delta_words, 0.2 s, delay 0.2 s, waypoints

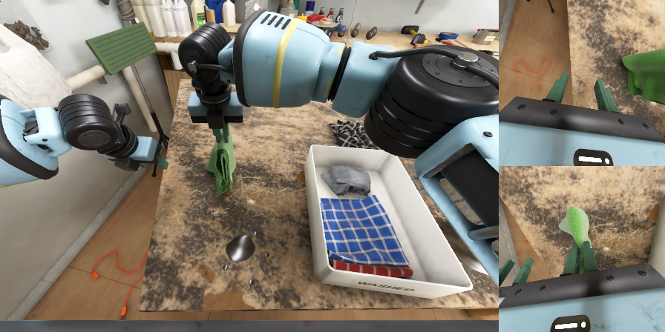R -70 305 386, 0 98 18, 100 0 1, 9. L -263 373 355, 4 91 41, 100 0 -8, 50. Base. Head 0 47. Camera 484, 0 73 68, 100 0 0

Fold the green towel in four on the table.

R right 2 up 7 tipaway 0 close 3 L down 1 tipaway 0 B500500500 E500501
